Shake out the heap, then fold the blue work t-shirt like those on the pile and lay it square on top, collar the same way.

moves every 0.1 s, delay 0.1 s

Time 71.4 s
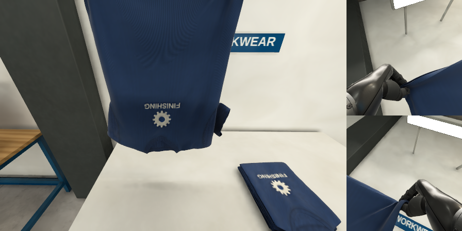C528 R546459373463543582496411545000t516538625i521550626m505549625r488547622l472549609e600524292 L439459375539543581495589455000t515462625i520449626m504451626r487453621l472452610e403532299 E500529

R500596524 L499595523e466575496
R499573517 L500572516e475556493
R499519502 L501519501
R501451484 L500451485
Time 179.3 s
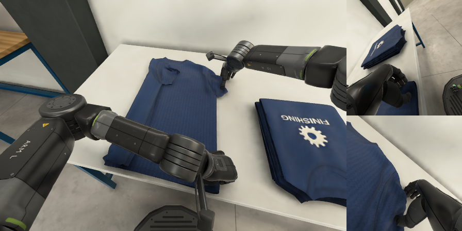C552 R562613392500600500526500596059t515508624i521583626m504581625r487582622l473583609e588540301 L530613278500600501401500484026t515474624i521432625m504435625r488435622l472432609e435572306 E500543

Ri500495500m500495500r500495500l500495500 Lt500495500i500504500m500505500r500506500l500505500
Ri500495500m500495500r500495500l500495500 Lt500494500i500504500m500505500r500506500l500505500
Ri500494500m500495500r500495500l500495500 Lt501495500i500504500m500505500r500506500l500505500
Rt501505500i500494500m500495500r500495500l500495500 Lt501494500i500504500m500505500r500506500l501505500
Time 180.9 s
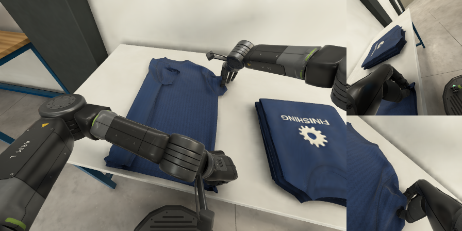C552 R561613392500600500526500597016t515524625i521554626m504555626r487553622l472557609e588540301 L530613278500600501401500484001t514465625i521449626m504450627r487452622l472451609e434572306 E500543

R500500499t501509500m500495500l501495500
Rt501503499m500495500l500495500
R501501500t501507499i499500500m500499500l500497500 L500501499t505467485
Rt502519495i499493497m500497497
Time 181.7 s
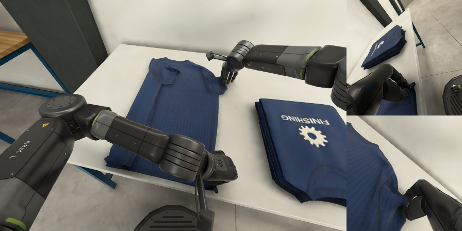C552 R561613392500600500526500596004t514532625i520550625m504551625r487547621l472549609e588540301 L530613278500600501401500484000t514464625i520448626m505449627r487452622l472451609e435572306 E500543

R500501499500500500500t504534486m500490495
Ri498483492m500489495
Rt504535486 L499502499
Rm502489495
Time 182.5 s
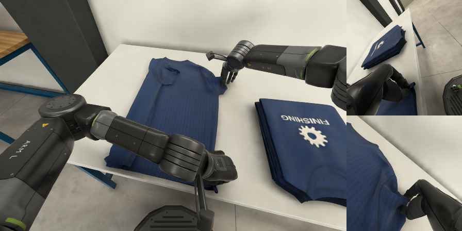C552 R562613392500600500526500596003t515532625i521550625m506551627r487547621l472549609e588540301 L530613278500600501401500484000t514464625i520448626m505449627r487452622l472451609e434572306 E500543

R500501499
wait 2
R499498499501500500500 L499500499
R499495500502499500500 L499498499
R497488500503498499500 L498495499499501500500
R495481500505497499500 L497491499
R492475500506497498500 L495487499
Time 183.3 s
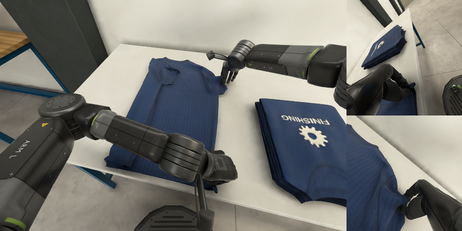C552 R561612392500600501526499597003t515532625i521550625m506551627r487547621l472549609e589539300 L530613277500600500401500484000t514464625i520448626m505449627r487452622l472451609e434571306 E500543

R490472501507496498500 L493484499
R487471502507495498500 L491484500
R485472503507495499500 L490484501
R481475504506494499500 L488486502
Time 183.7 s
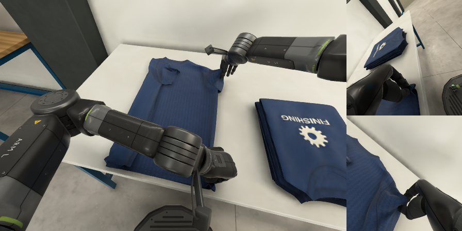C552 R558602393502599511520489597003t515532625i521550626m506551627r487547621l472549609e590534298 L528607278500600500401500485000t514463625i520448626m505449627r487452622l472451609e432568306 E500543

R478476505506494499500 L486486502499500499500
R475479505506494499500 L484487502499500497500
R474481505506495498500 L482488503499500496500
R472486506506495498500 L480490503499500495500
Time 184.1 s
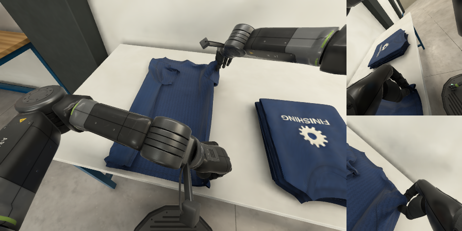C552 R550593396503598519512481597003t515533625i521550626m506551627r487547621l472549609e588530298 L523602279502600499401502485000t514463625i520448626m505449627r487452622l472451609e426565306 E500543

R472488507506495497500 L478491504499500494500
R470492506505495497500 L477494503498500492500
R470495506505495497500 L478496503498500491500
R470500506505496496500 L478499504498500491500
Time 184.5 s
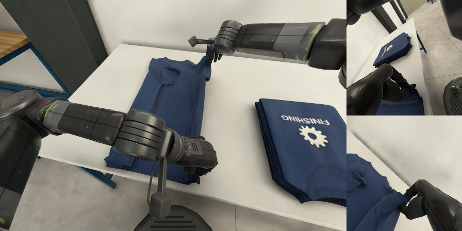C552 R541589398504597525506475597003t516533625i521551626m506551627r487547621l472549609e582529300 L517599280508600498401508485000t514463625i520448626m505449627r487452622l472451609e413567301 E500543

R470503506504496496500 L478501504498500491500
R470507506504496496500 L478505504498499491500
R471510506504496496500 L479507503498500490500
R473514505503496495500e478518508 L480509503498500490500
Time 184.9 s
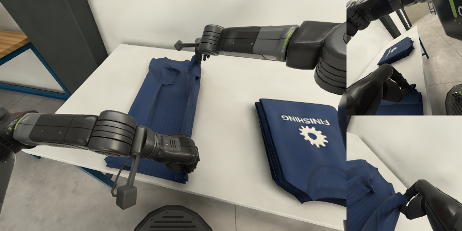C552 R530589401508595531499469595003t516533625i521551626m506551627r487547621l472549609e574531303 L509599282521598495403520485000t514463625i520448626m505449627r487452622l472451609e397571292 E500543

R475516505502497495500 L481510503497500490500
R478519504502497496500 L484511503497500490500
R480520504502497496500 L486512502498500490500
R484519503 L489511501498500491500
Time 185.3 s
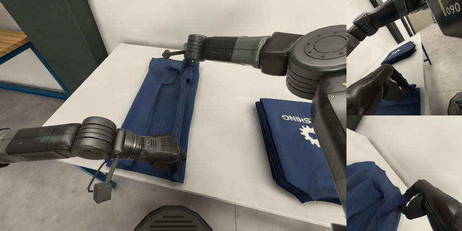C552 R518596404512593534491467594003t516533625i521551626m506551627r487547621l472549609e565537306 L501603284535593491407534484000t514463625i520448626m505449627r487452622l472451609e385574279 E500543

R488517502501498498500e487519503 L492510500498500492500
R493512501501499498500e492517502 L495507501499500494500
R496508500e495515502 L497505500499499496500
R498503500
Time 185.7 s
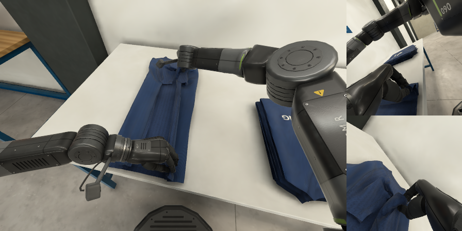C552 R513603405515592536488466593003t516533625i521551626m506551627r487547621l472549609e560543308 L498607284545588489412543483000t514463625i520448626m505448627r487452622l472451609e379575270 E500543

hold
L501499499
hold
hold
R502501499 L501501499e501497502
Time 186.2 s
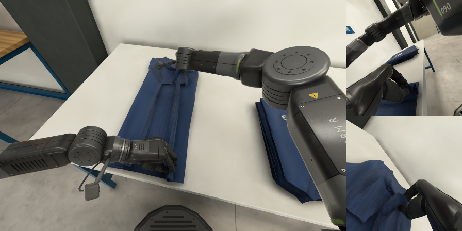C552 R512604405515592536488466593003t516533625i521551626m506551627r487547621l472549609e559545308 L497607285547588489412545482000t514463625i520448626m505448627r487452622l472451609e378576269 E500543

R503503499 L502503498
R504505499 L502504498
R504505499 L502504498
R503503499
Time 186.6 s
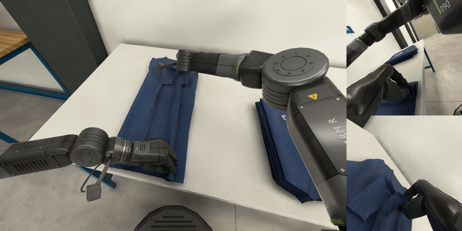C552 R513606405515592536488466593003t516533625i521551626m506551627r487547621l472549609e559546308 L498609284547588489412545482000t514463625i520448626m505448627r487452622l472451609e378575270 E500543

R502500499
hold
hold
Rt502529488i498484493m499492495r500503501l499503501 Lt505471487i500515493m500510494r500499500l500498500
Rt500510496i500505501m498509500r499511502l497514502 Lt503487495i501503498m499499498r500493500l499492501
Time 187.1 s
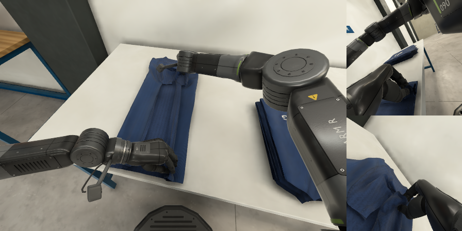C552 R514606405515592536488466593003t516533625i521551626m506551627r487547621l472549609e560546308 L498609284547588489412545482000t514463625i520448626m505448627r487452622l472451609e378576270 E500543

Rt499486500i500525502m498521500r499528502l498528501 Lt501506499i500488500m499486500r499483500l499481501
Rt498475500i500531500m500527499r500530501l500528500 Lt500513500i499484500m500482501r500482500l500480500
Rt499473500i498522498r501520499 Lt501516501i498484500m501486499r501487499l501488499
Rt500487499i499511497m500512498r501508498l502510498 Lt500509501i499492500m501495498l501495499
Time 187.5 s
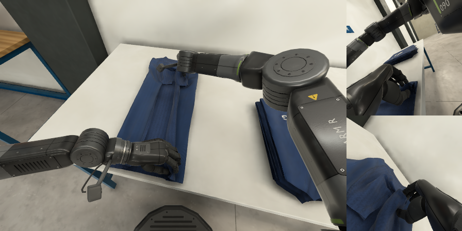C552 R514606405515592536488466593044t515517625i522577627m504575626r487577623l470578611e560546308 L498609284547588489412545482021t515470624i522435626m504433627r487434622l471431610e378576270 E500543

Rt500497499m500505499r500505498l502505498 Li499498500
Rt500501500i500501500 Li500501500
Rr500502500
Rl500501500 Lt500500499
hold
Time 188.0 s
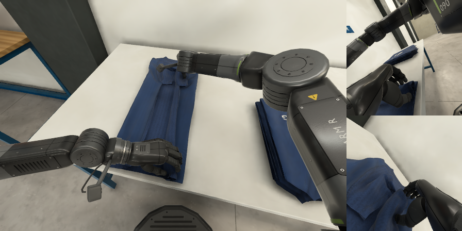C552 R514606405515592536488466593058t515510624i521583625m504583625r487583621l472585609e560546308 L498609284547588489412545482030t515476625i521431626m504431625r488431621l472429609e378576269 E500543

hold
hold
Lt500500501
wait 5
R502499499 L502500499
hold
R502499498
L502499499
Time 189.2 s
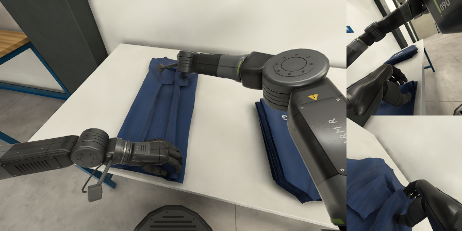C552 R514606405515592536488466593057t515510624i521583626m504583625r487583622l472586609e560546308 L498609284547588489412545482029t515475625i521431626m504431625r488431621l472429609e379576270 E500543

hold
hold
Lt500500499
R501497499 L500498499t500503499i500497500m500498500r500497500l501497500
R501492499 L496495500t500508499i500494500m500494500r500494500l501493500
